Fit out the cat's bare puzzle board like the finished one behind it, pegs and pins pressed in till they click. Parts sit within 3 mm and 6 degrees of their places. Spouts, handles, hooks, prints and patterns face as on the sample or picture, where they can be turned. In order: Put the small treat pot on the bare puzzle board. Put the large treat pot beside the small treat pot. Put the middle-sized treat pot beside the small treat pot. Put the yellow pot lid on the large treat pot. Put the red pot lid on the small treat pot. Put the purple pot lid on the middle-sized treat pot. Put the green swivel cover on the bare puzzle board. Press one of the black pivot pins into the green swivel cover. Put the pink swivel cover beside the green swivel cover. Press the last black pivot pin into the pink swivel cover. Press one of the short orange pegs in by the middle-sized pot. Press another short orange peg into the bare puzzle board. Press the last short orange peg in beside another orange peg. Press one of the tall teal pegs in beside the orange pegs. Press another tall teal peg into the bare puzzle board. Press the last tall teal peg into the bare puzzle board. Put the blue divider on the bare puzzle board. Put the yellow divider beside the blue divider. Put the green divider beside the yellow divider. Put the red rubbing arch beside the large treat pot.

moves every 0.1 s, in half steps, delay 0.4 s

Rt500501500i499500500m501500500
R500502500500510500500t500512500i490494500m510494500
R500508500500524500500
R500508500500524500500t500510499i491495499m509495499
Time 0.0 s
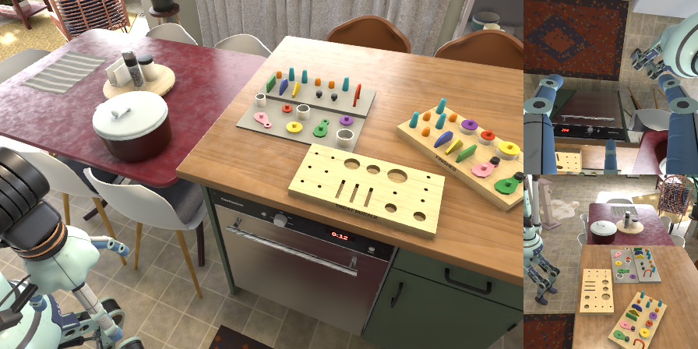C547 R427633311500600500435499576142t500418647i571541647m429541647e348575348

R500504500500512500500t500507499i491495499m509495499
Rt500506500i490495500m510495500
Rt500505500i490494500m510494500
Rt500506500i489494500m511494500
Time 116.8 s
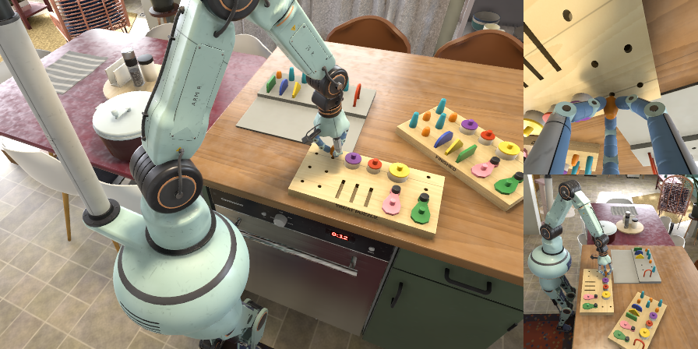C547 R543679437516598508482495598016t500484646i514508645m485508645e483551402

R499510502499500497500
R499510502
R498510499
R500510500
hold
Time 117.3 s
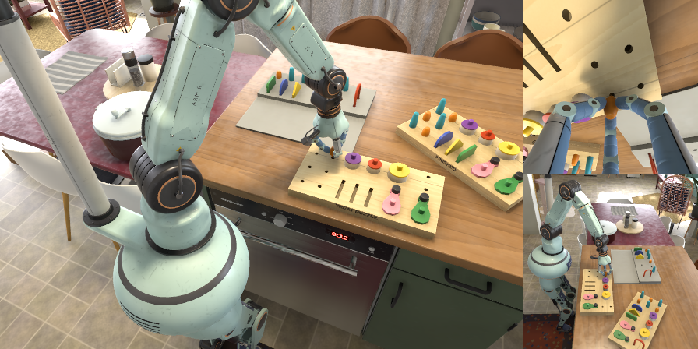C547 R543680437517598507482496598016t500484646i514508645m485508645e483551403

hold
Rt500513494m516491491
hold
R500506500t500517491i480489487m520488487
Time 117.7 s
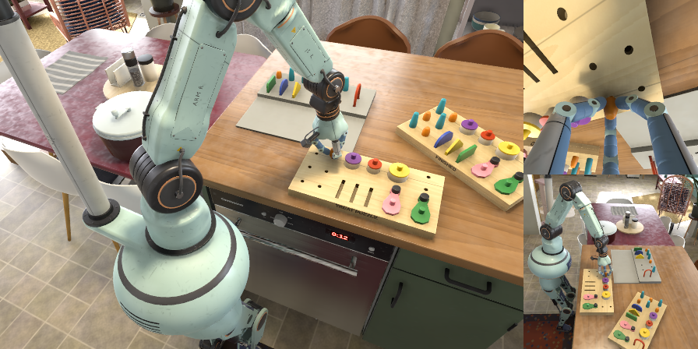C547 R543682437518598507482496598016t500484646i514508645m485508645e484552404

R500508500t500527483i469482475m532482474
R500510500t500532477i463479466m538479465
R500514500
R500518500i464478466m538478465
R500518500
R500522500
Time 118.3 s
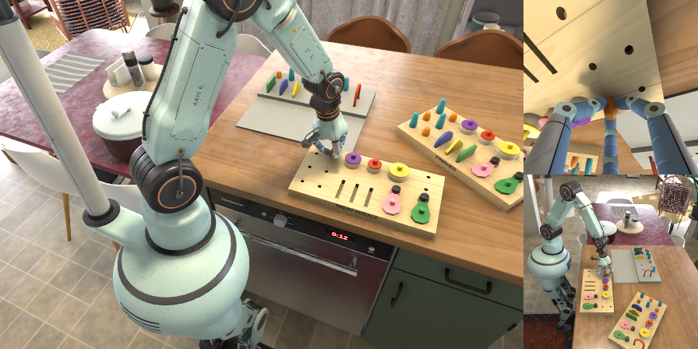C547 R543682437518598507482496598015t500485645i513508645m485508645e484552404

R502528501
R502530501
R502526501
hold
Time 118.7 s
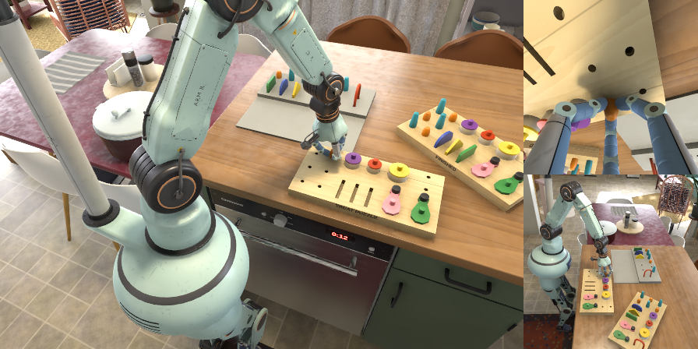C547 R543683437518598507482496598015t500486644i513508644m485509645e485553404

R501518503
R501512503
R504506502
R502500501
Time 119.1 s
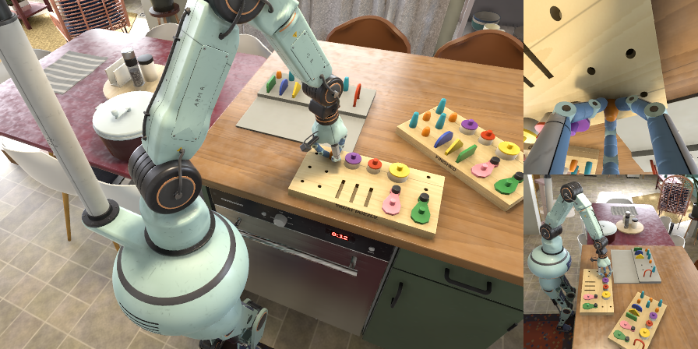C547 R543684437519598508482496598014t500486644i513508644m485508645e486553405

hold
hold
Rt500523486i472484479m529483478
Rt500508496i489494494m511494494
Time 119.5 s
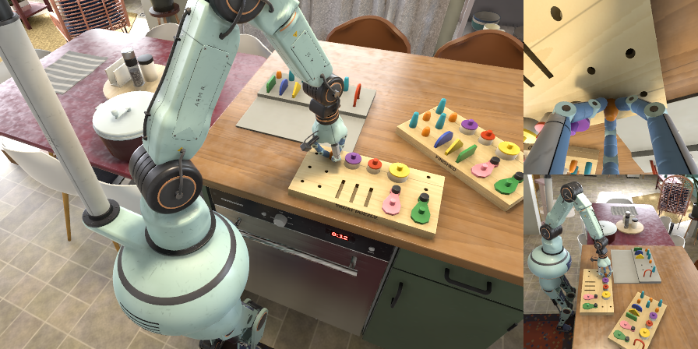C547 R543684437518598507482496598014t500486644i513508644m485508645e486553405

Rt500499500i501500500m499500500
R502502501t500497500i502501500m498501500
Rt500497500i503502500m497502500
R502502501i502501500m498501500
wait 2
R500498500
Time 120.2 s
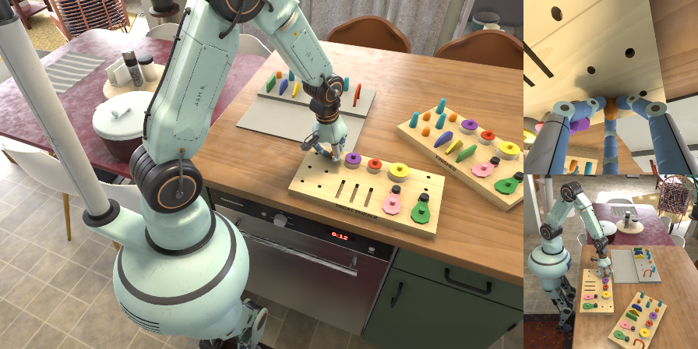C547 R543684437518598507482496598019t500483645i515509644m483509645e485553405

R500486500i501501501
R501468503
R500450513t500499500
R499442529500498500500t500497501i502501501m499501501
R499452560500494500500t500496501i503501501m498502501
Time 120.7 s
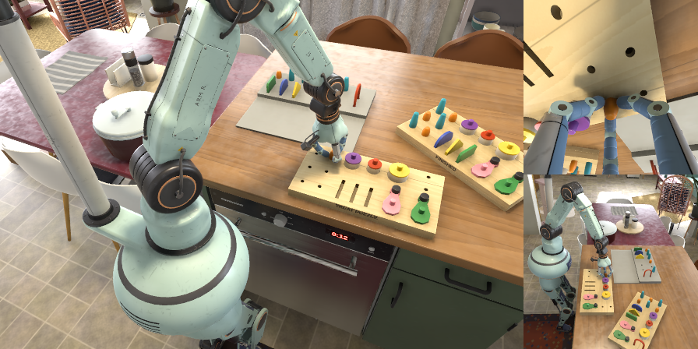C547 R543684437518598507482496598023t500481645i516510644m482510645e486553405

R499470591500490500500t500496501i503502501m498502501
R500486607502486501500
R502494608503482499500i502501501
R500498607503480499500
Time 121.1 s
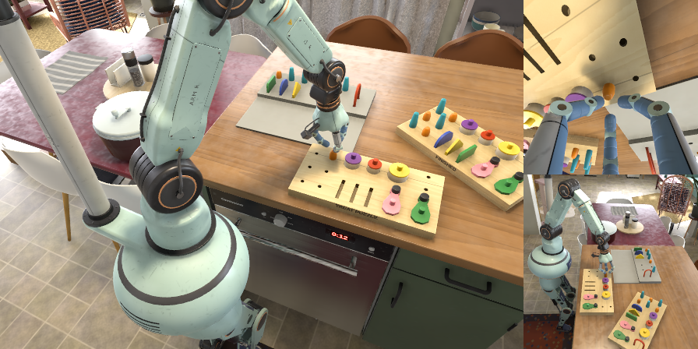C547 R543674440518598507482496598025t500480645i517510645m481510645e480550402

R498500606503480499500
R500502607503482499500m499500500
R502502608504482500500
R500502607504480500500
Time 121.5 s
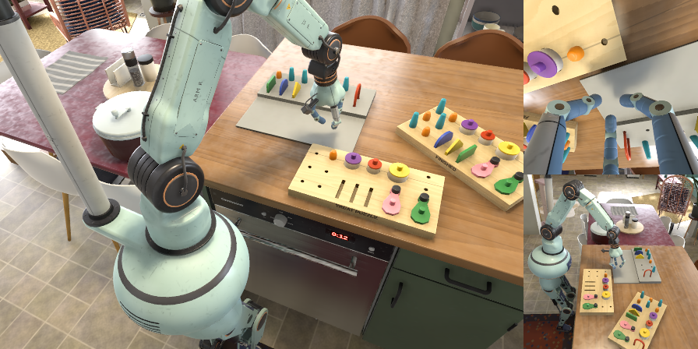C547 R543670459517598509474496596031t500476646i520512646m480512646e481553410

R500502607503480499500
R499502609503480499500
R500502607504480500500
R502504608505480498500
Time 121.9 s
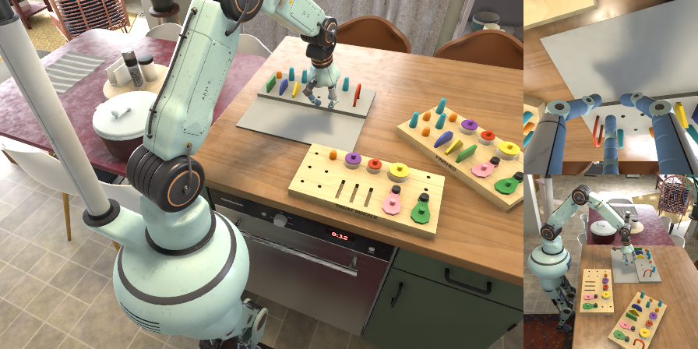C547 R543670486516598513458495591032t500476646i521512647m479512646e484561422

R501510606504482497500
R502520604503486499500
R502532599503490499500
R502548568
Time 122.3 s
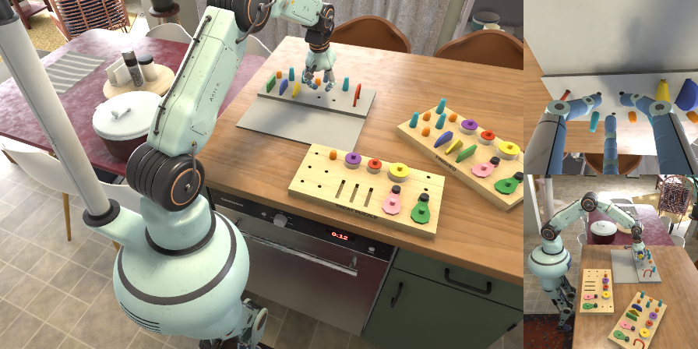C547 R543670510513598517445493583032t500476646i521512647m479512646e487573434

R501558534503498499500
R501548512
R501534503
R500518500
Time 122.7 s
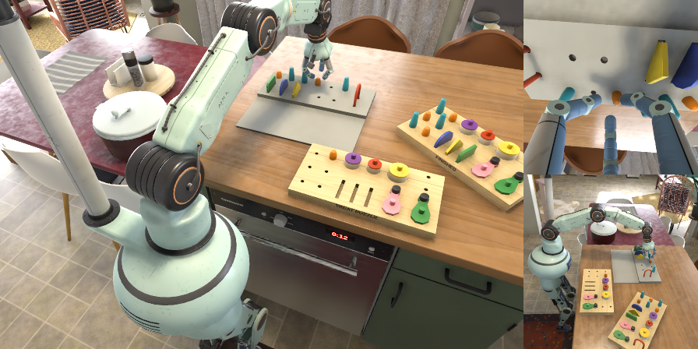C547 R543675532512597519436493577032t500476646i521512647m479512646e490594447

hold
hold
hold
Rt500504500i497498500m504498500
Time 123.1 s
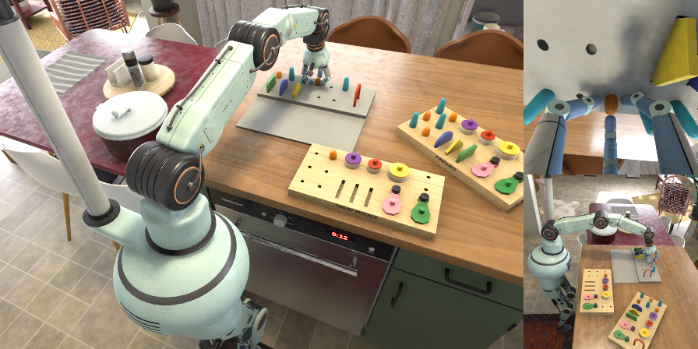C547 R543685536512597520435492576032t500476646i521512647m479512646e491604451

hold
Rt500504500i497498500m504498500
Rt500504500i497498500m504498500
Rt500503499i496497498m505497498
Rt500514494i482489490m518490490
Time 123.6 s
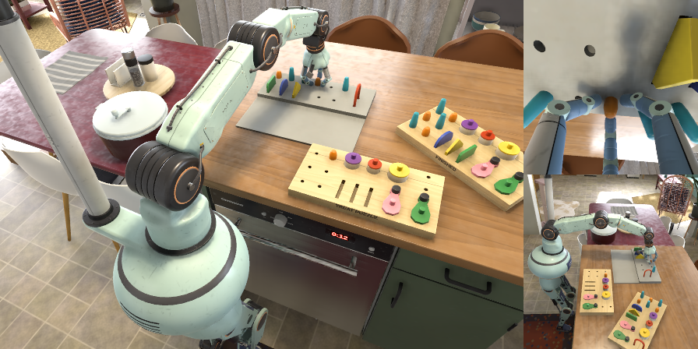C547 R542686536512597520436492576030t500477646i520512646m479512646e491604451

Rt500522487i472484480m528484480
Rt500523487i473485481
R500498500t500521488i474486482m525485482
R500496500i475486483
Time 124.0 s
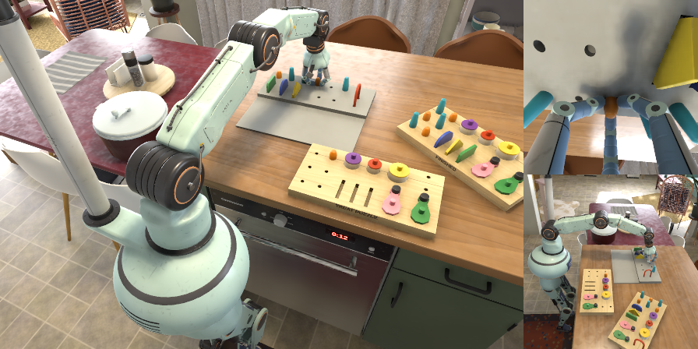C547 R543686536512597520436492576020t500482646i516509646m484509646e491604451

R500488500t500520489m524486483
R500476500t500519489i476486483
R499462488i476486484m523486484
R497456465500502500500
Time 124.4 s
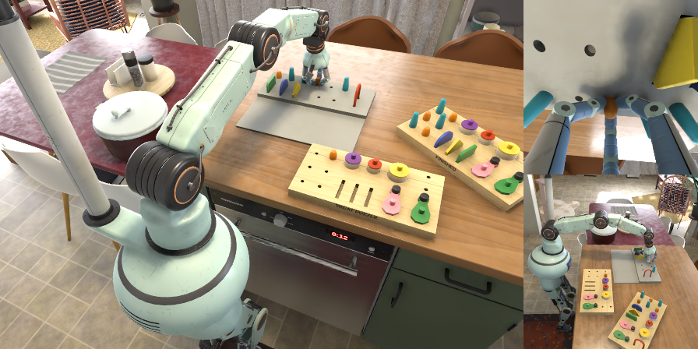C547 R543686536512597520436492576015t500484645i514508645m487508645e491604451

R495456439500504500500
R491468415499508502500i477486484
R489480401499512502500
R489488396497516501500
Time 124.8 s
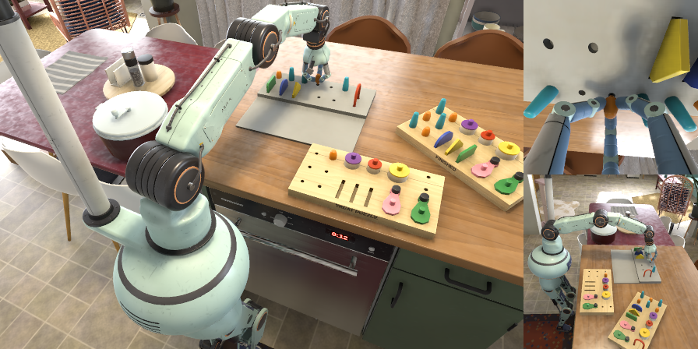C547 R543681536512597520436492576015t500484645i514508645m486508645e490600450

R488494394496518503500
R488498395496518503500
R489498396496520503500
R489498396497520501500
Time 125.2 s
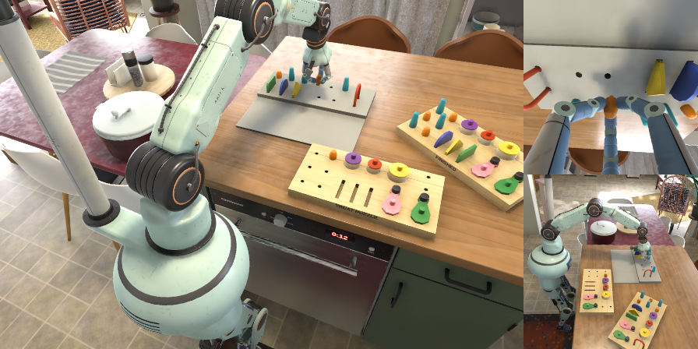C547 R541674519513597520440491580015t500484645i514508645m486508645e487579439

R489498396497520501500
R488496395496520503500
R490496394498520504500
R490498394498520504500
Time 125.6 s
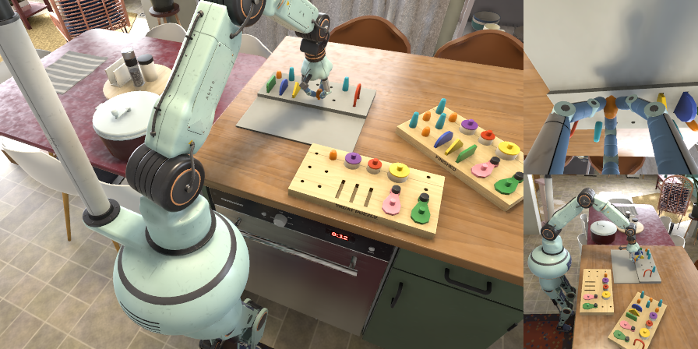C547 R539672496515597517452492587015t500484645i514508645m486508645e484564426

R489498396497520501500
R490498399497520501500
R489496396496520503500
R489496396496520503500
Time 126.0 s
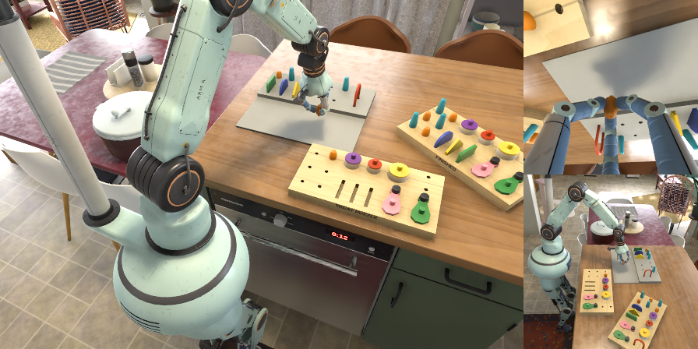C547 R537672473516598514466492594015t500484645i514508645m486508645e480555414

R491498397497520501500
R491498397497520501500
R490502399497516501500
R489508401497512501500
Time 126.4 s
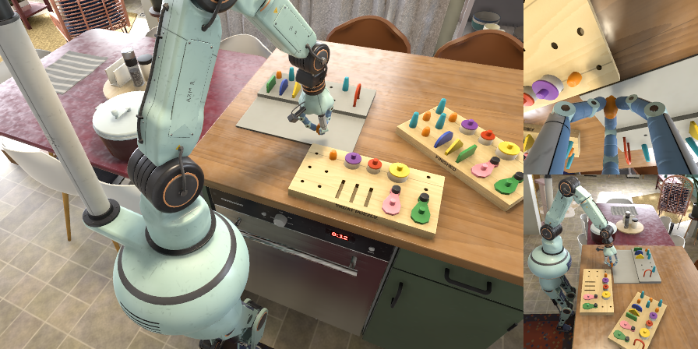C547 R535671453517598511479492597015t500484645i514508645m486508645e475548403

R491516411497510501500
R494524428497506501500
R497528452497504501500
R498530477
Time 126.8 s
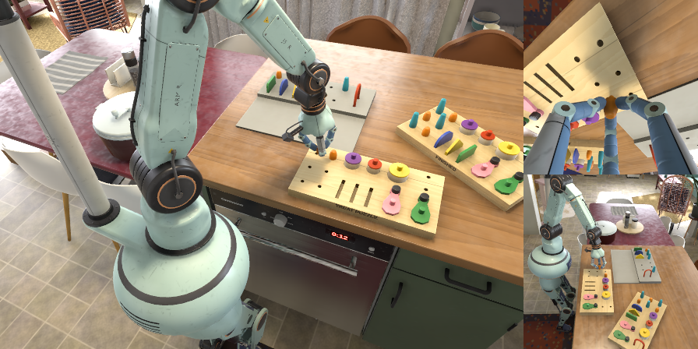C547 R532671427517598508494493600015t500484645i514508645m486508645e470544394

R499524493
hold
Rm522485484
hold
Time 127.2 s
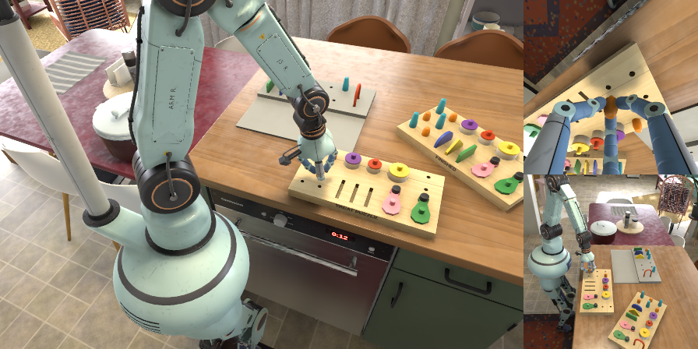C547 R531675411517598506500494600015t500484645i514508645m486508645e470543390

R500500500
R500502500
R500504500500500496500
R498506499498500495500
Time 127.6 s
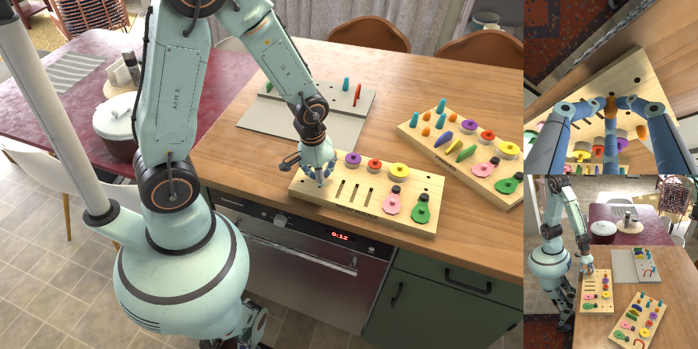C547 R531678410517598505500495600015t500484645i514508645m486508645e473544390

R498506499
R500508500
R500508500
R500510500
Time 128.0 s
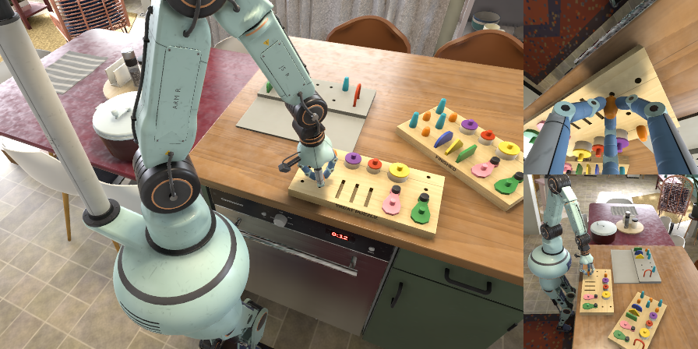C547 R531679410519598505500495600015t500484645i514508645m486507645e473544391

R500510500
R500508500
hold
hold
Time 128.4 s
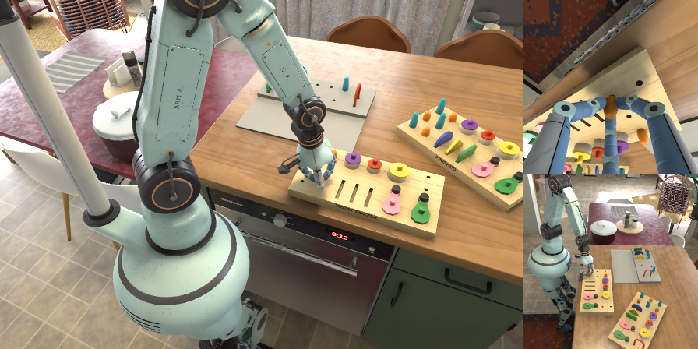C547 R531681410519598505500495600015t500484645i514508645m486507645e474545391

R500506500t500524485i472483479m527483479
R500510500t500531478i465478468m535479468
R500512500t500532477i464478466m536478466
R500516500
R500518500
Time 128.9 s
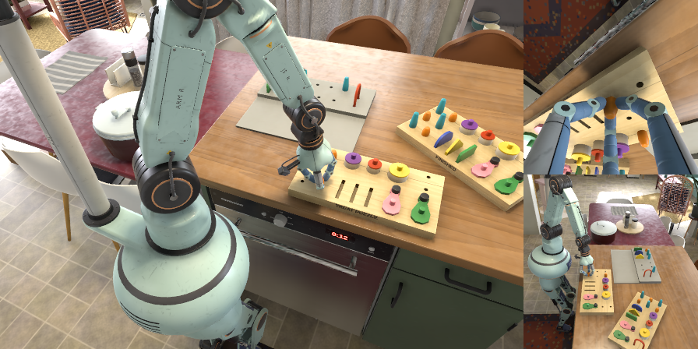C547 R531681410519598505500495600015t500484645i514508645m486507645e475545392

R500522500t500531478i465477467
R500526500t500530479i464478466m538479465
R500526500
R500524500
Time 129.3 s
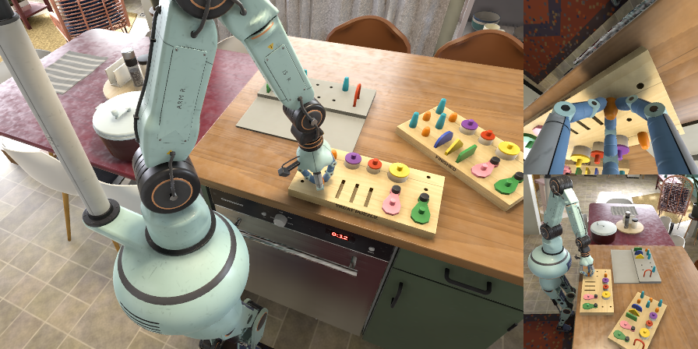C547 R531683410520598505500495600015t500485644i513509644m486508645e476546392

hold
R500518500
R500510500
R500504500
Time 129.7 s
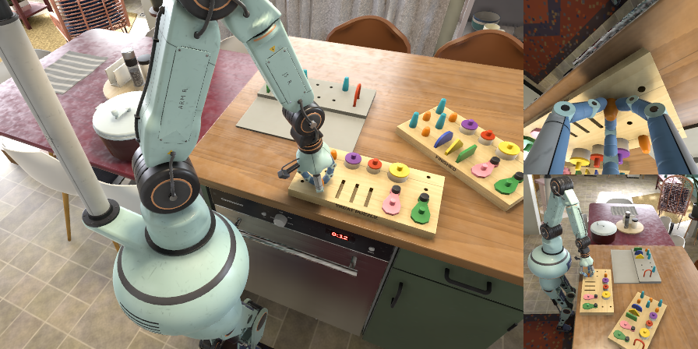C547 R531684410520598505500495600014t500485644i512509644m486508644e478546393

R500500500
hold
hold
Rt500524485i471482476m530483476
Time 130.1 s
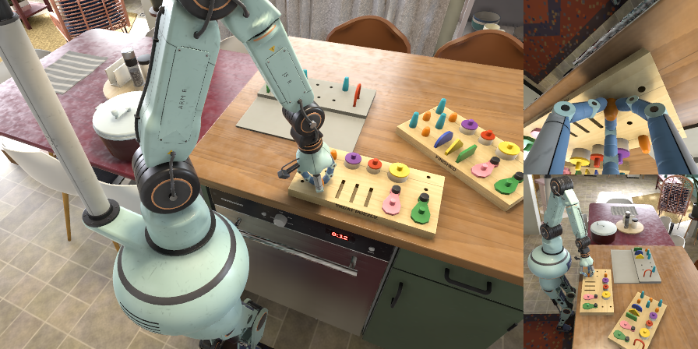C547 R531684410520598505500495600014t500486644i512509644m486508645e477546393

Rt500509496i489493494m512493494
Rt500499500i501500500m499500500
R500502500t500497500i502501500m498501500
Rt500497500i502501500m498501500
Rm499501500
hold
Ri502501501
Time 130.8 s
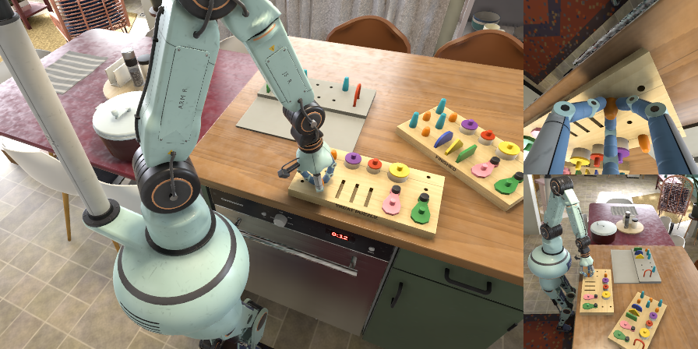C547 R530684410519598505500495600017t500484645i514510645m485508645e477546393

R500498500
R500484500
R501468503i502501500m499501500
R499450511t500497501i503501501m498502501
R496442527t500496501i503501501m497502501
R488452559500496500500t500496501i503501501
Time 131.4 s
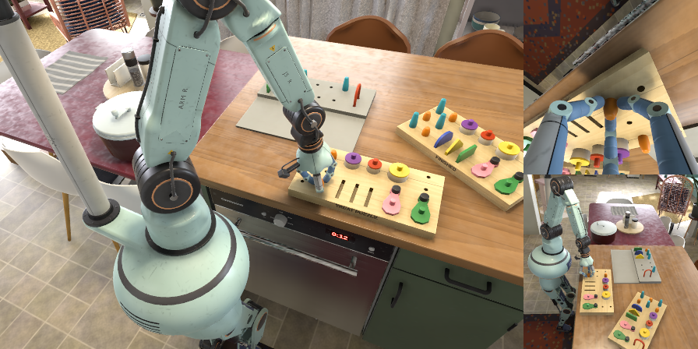C547 R530684410519598505500495600022t500481645i516511645m483510645e477546393

R485470589502492501500m498501501
R484484604502490501500t500498501i502500501
R485494606502488501500
R483498606502484501500m499500500
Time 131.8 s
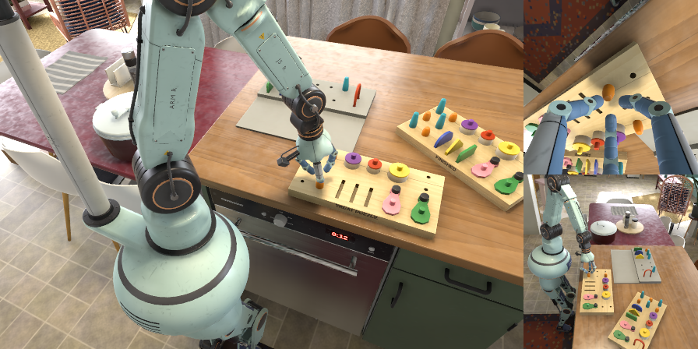C547 R530674413519598505500495600027t500479645i518512646m481511646e469543390

R483500606504482502500
R482502607504482500500
R484502604504482500500
R483502606504480502500
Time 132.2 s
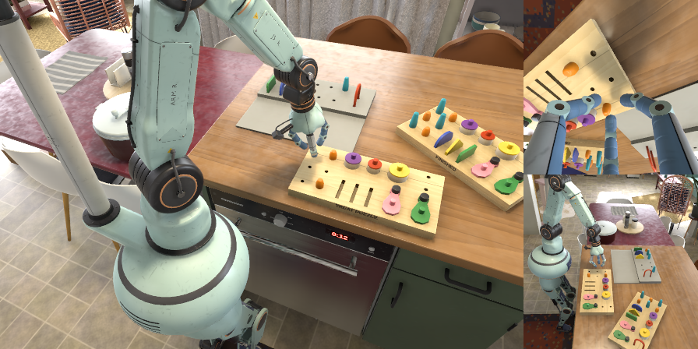C547 R527669434519598506493495600032t500476647i521512647m480512647e467543395

R484502604504482502500
R485502606504482502500
R484502604504482500500
R484502604504482500500
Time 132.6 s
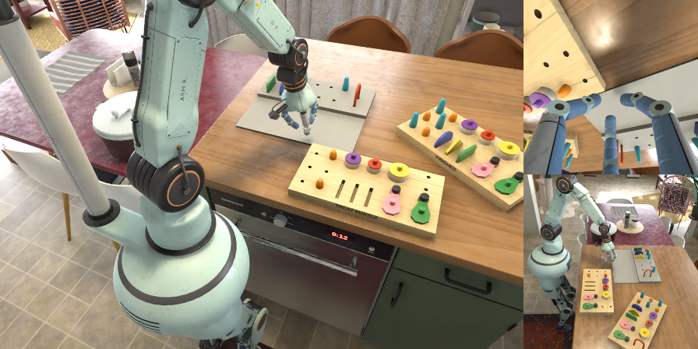C547 R523669457518598510480494598033t500475647i521512647m479512647e469547404

R484500604504482502500
R484500608504480502500
R484502608504480500500
R483502606503482499500
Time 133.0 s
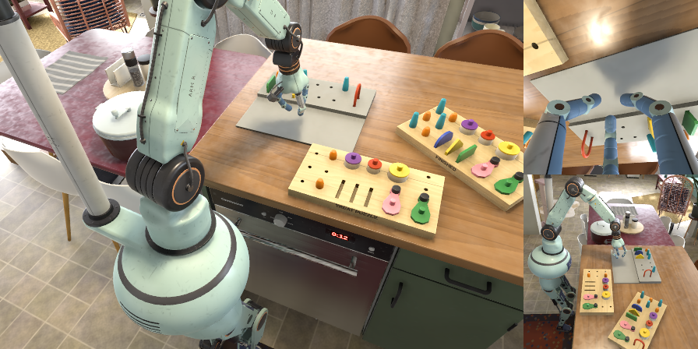C547 R519670480515598514467492594033t500475647i521512647m479512647e471552416

R484500604503482499500
R483500606504482500500
R484502604504484502500
R485506606504484502500
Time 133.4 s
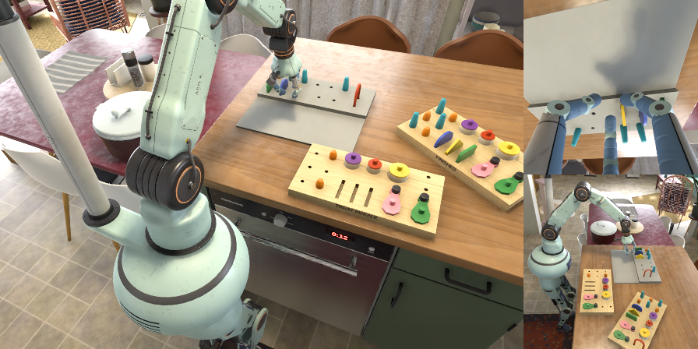C547 R515670504512598517454490588033t500475647i521512647m479512647e473560428

R485510606503486499500
R485520602503490499500
R487530594503494499500
R493546563
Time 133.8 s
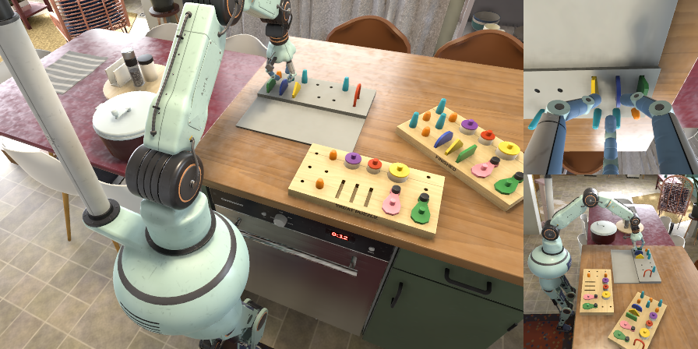C547 R511670527510598520443489581033t500475647i521512647m479512647e474572441

R496556530
R499550511
R501534503
R502518501502498501500
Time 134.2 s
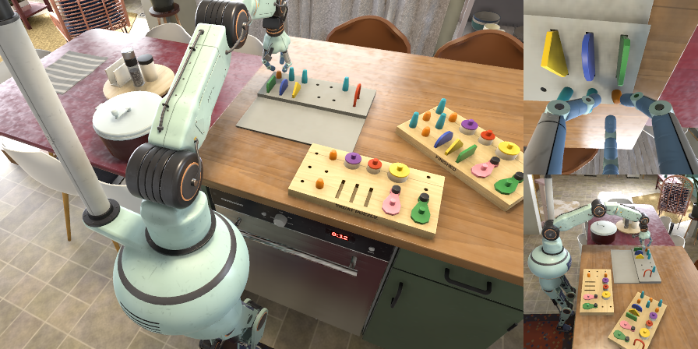C547 R508675548508598521436489576033t500475647i521512647m479512647e474594455

hold
hold
Rt500505500i495497500m504498500
hold
